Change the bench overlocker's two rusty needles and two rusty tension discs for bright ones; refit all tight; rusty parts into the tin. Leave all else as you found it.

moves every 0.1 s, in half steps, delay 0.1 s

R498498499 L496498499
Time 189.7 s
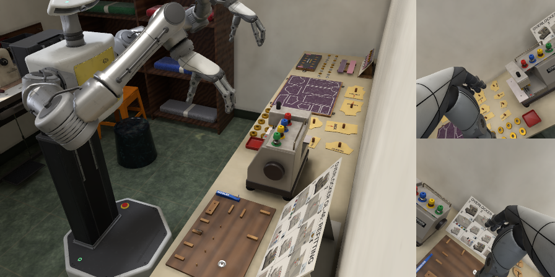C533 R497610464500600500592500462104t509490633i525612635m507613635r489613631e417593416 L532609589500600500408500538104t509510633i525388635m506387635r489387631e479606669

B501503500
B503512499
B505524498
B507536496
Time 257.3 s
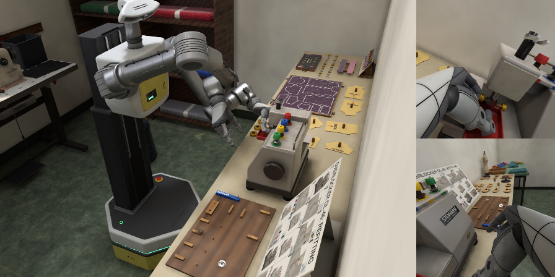C533 R520685534558576472457500410058t510500634i516602636m507547580r489544571e482591516 L558689545501551414400500499004t517464622i518434624m506454580r489456572e501719650

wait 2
Lm500499500
Lt500498500i500503500
Lt501495500i501506500
Lt501495500
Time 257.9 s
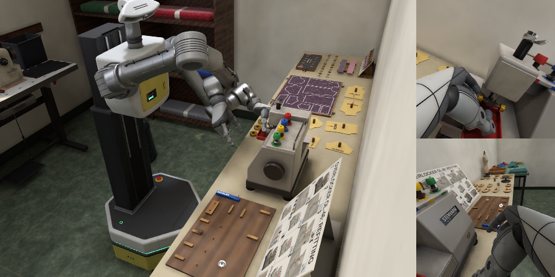C533 R520685534558576472457500410058t510500634i516602636m507547580r489544571e482591516 L558689544501551414400500499003t517463622i518435624m507453580r489456572e501718650

Lt501495500i501506499
Lt501495500i501506499
Lt501495500
Lt501493497i501508496m500500499r500500498
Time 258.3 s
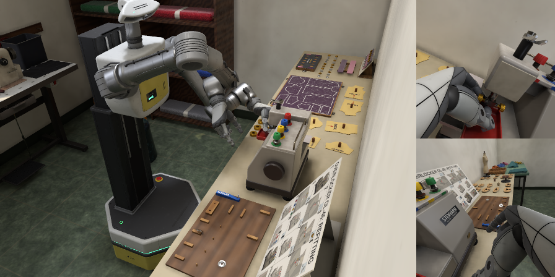C533 R520685534558576472457500410058t510500634i516602636m507547580r489544571e482591516 L558689544501551414400500499000t518457623i520442624m507453580r489456572e501718650

Lt502485492i503515490m500500497r500500497
Lt502479488i504520486m500500496r500500497
Lt502479489r500500497
Lt502477488i504519488m500500497r500500497
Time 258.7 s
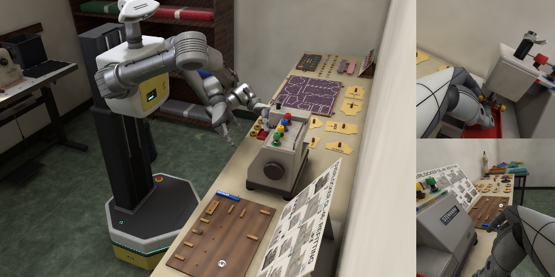C533 R520685534558576472457500410058t510500634i516602636m507547580r489544571e482591516 L558689545501551414400500499000t519455622i520445622m507453577r489456569e501718650

Lt503474486i505521486m500500497r500500497
Lt503471483i505524482m500500497r500500497
Lt504471483m500500497r500499497
Lt504471483m500500497r500499497
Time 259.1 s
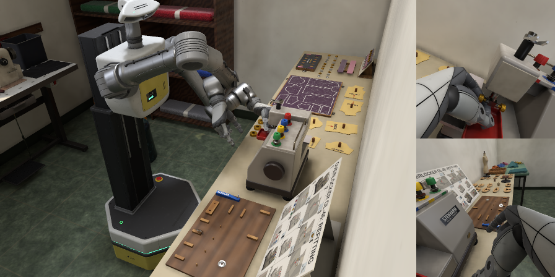C533 R520685534558576472457500410058t510500634i516602636m507547580r489544571e482591516 L558689545501551414400500499000t519455622i520445622m507453573r489456565e501718650

Lt504471482m500500497r500499497
Lt504471482m500500497r500499497
Lt504471482m500499497
Lt504471482r500499498
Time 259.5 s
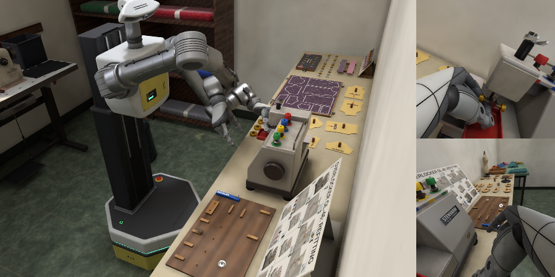C533 R520685534558576472457500410058t510500634i516602636m507547580r489544571e482591516 L558689545501551414400500499000t519454622i520445622m507452569r489454561e501718650

Lt504471482r500499499
L497500497t504471482
L497502497t504471482
L499504496t504471482
L499506496t504471482
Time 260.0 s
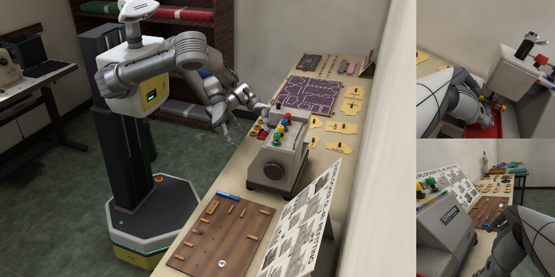C533 R520685534558576472457500410058t510500634i516602636m507547580r489544571e482591516 L558689545501551414400500499000t519454622i520445622m507452568r489453560e501719650

Lt504471482
L499508496t504471482
Lt504471482
L498508494t503471483i505524483
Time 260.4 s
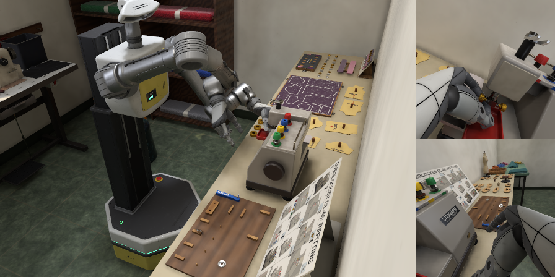C533 R520685534558576472457500410058t510500634i516602636m507547580r489544571e482591516 L558690545501551414400500499000t519454621i520446622m507452568r489453560e500719651

L496506493t503476486i505522484
L495502497t502479489i504519488m500500499
L496500499t502479489i504519487
Lt503475487i505522485
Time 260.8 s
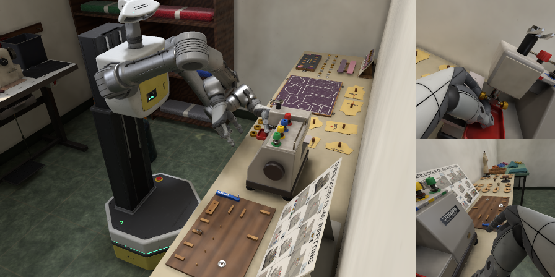C533 R520685534558576472457500410058t510500634i516602636m507547580r489544571e482591516 L558691545501551414400500499000t519453621i520446621m507452568r489453560e500719651

Lt504472484i506524482
Lt504472484
Lt504473484
Lt502480489i504518488m500500502r500501503
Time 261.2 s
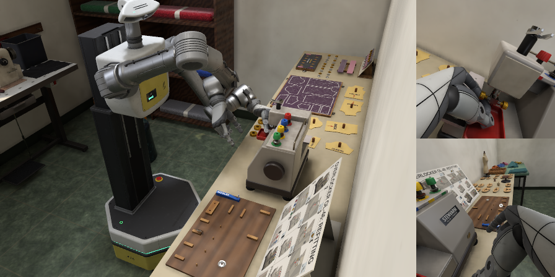C533 R520685534558576472457500410058t510500634i516602636m507547580r489544571e482591516 L558691545501551414400500499000t519454622i520445622m507452567r489453560e500719651

Lt500496497i501503497m500501505r500501506
Lt499507500i499492501m500501510r500503510
Lt498508501i498490502m500501507r500502508
Lr500501506
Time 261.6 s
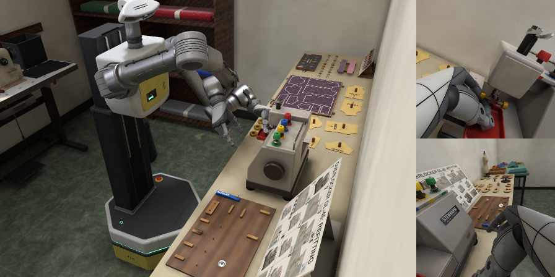C533 R520685534558576472457500410058t510500634i516602636m507547580r489544571e482591516 L558691545501551414400500499000t519456621i520442622m507453574r489456567e500719651

Li499495502m500500502r500500504
Li499496501m500500503r500500503
Li499496501
Li499496501m500500503
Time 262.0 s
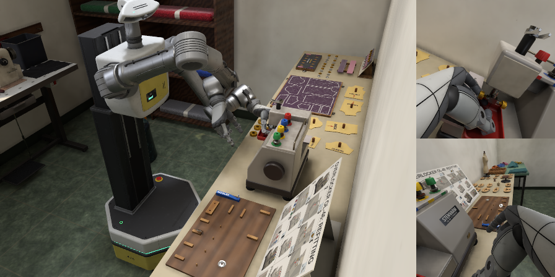C533 R520685534558576472457500410058t510500634i516602636m507547580r489544571e482591516 L558691544501551414400500499002t517463622i519437623m507453577r489457573e500719650

Lm499499504
Lr500500499
Lm499499504
Lr500500498
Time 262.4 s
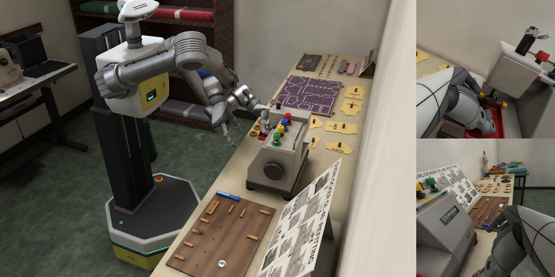C533 R520685534558576472457500410058t510500634i516602636m507547580r489544571e482591516 L558691544501552414400500499003t517463622i518434624m506453579r489457573e500719650

Lr500500499
L500498506i500500501m500499503
L500494515
L499494525i500502500
L499494534i500502499m500500499
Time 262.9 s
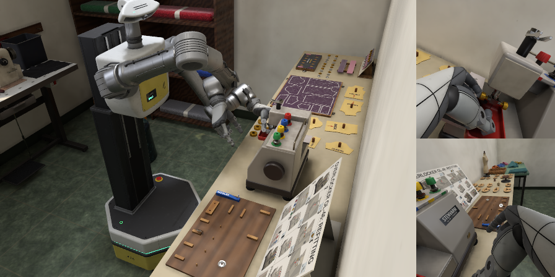C533 R520685534558577472457500410058t510500634i516602636m507547580r489544571e482591516 L558690546501552414400500499004t517463622i518433625m506453582r489457572e500719653

L498492538i500502499
L497492536m500500498
L498494523
L498496509
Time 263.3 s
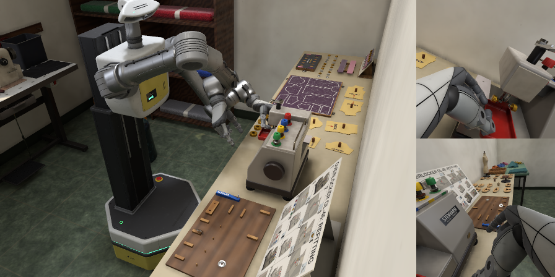C533 R520685534558576472457500410058t510500634i516602636m507547580r489544571e482591516 L558689554501551414400500499003t517463622i519435624m507453580r489457572e500720658

hold
hold
hold
L493502483500488500500t500501500i500499500e491504474
L489504468500474500500e487506452
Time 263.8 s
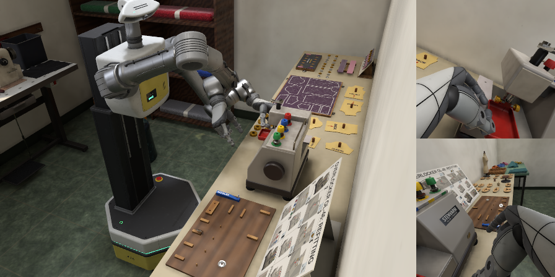C533 R520685534558576472457500410058t510500634i516602636m507547580r489544571e482591516 L558689554502551414400500498003t517463622i519435624m507453580r489457572e499720656

L488502462499470498500e495500450
L490500463499474498500e504494460
L494498471498484501500e514488474
L501498479e519486486
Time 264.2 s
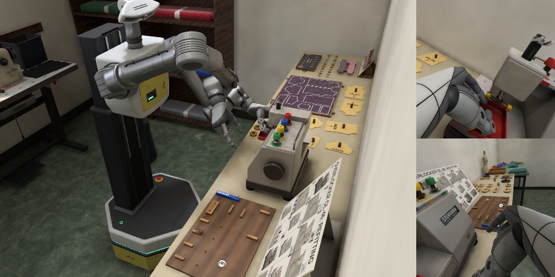C533 R520685534558576472457500410058t510500634i516602636m507547580r489544571e482591516 L557690546519551416402500478004t517464622i519434624m507453580r489457572e499719648

L502496485500498500500e522486496
L501494489e523486500
L500494494e515490502
L498496499
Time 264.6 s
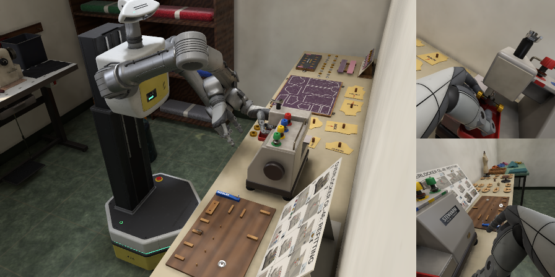C533 R520685534558576472457500410058t510500634i516602636m507547580r489544571e482591516 L558689543520551416403500476004t517464622i519434624m507453580r489457572e503717647

hold
hold
Lt500498500i500502500
Lt501495500i501506500
hold
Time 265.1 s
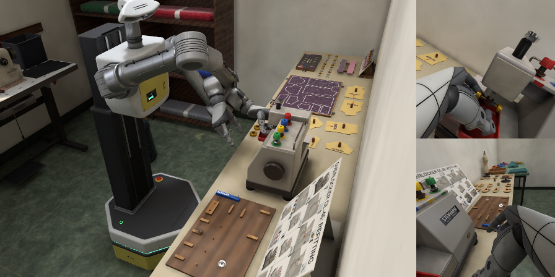C533 R520685534558576472457500410058t510500634i516602636m507547580r489544571e482591516 L557689543520551416403500477002t518462622i519436624m507453580r489457572e503717647

Lt501495500i501506500
Lt501495500i500506499
Lt501495500
Lt500498499i500504498
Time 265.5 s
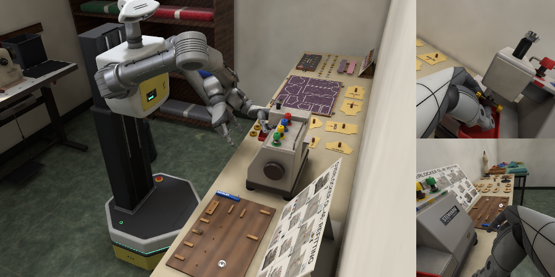C533 R520685534558576472457500410058t510500634i516602636m507547580r489544571e482591516 L558689543520551416403500477000t518456623i519442624m507453580r489457572e503717647

Lt501488494i503514492m500500498r500500498
Lt502477487i505523483m500500496r500500497
Lt503473484i506527479r500500497
Lt503474485i506525481m500500497r500500497
